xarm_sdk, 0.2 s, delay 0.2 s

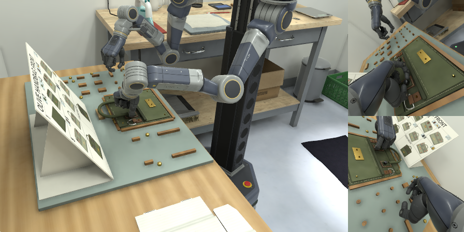R 400 -274 72, 0 0 -100, 96 26 0, 11, tips 17 28 106, 18 66 108, 6 43 74, -10 40 66, -22 39 59. L 511 -28 25, -1 0 -100, 34 94 -1, 1, tips 9 -35 106, 27 -57 108, 7 -45 70, -10 -42 62, -22 -41 56. Base. Camera 1077 735 640, -60 -58 -55, -72 70 4
right.set_servo_cartesian([399.9, -273.6, 72.5, -179.7, -0.1, 105.2])
right.set_gripper_position(98)
right.move_thumb(17.2, 28.5, 106.4)
right.move_index(17.6, 65.8, 107.9)
right.move_middle(6.4, 43.2, 73.8)
right.move_ring(-9.7, 40.4, 65.8)
right.move_little(-21.7, 39.0, 59.4)
left.set_servo_cartesian([511.3, -28.4, 25.0, -179.7, -0.2, 160.0])
left.set_gripper_position(5)
left.move_thumb(8.7, -35.5, 106.1)
left.move_index(27.4, -57.0, 108.0)
left.move_middle(6.7, -45.1, 69.5)
left.move_ring(-9.8, -41.8, 62.1)
left.move_little(-21.9, -40.8, 55.7)
base.move(0.0, 0.0, 0.0)

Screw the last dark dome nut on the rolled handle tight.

right.set_servo_cartesian([399.9, -273.6, 72.6, -179.7, -0.1, 105.2])
right.set_gripper_position(102)
right.move_thumb(17.4, 28.0, 107.0)
right.move_index(17.6, 65.7, 107.8)
right.move_middle(6.4, 43.2, 73.9)
right.move_ring(-9.6, 40.3, 65.2)
right.move_little(-21.6, 39.1, 59.5)
left.set_servo_cartesian([511.3, -28.6, 24.6, -179.7, -0.3, 159.9])
left.set_gripper_position(71)
left.move_thumb(15.4, -31.0, 106.4)
left.move_index(21.8, -64.5, 108.1)
left.move_middle(6.7, -45.1, 69.2)
left.move_ring(-9.9, -41.8, 61.2)
left.move_little(-21.6, -40.8, 55.3)
base.move(0.0, -0.1, 0.0)
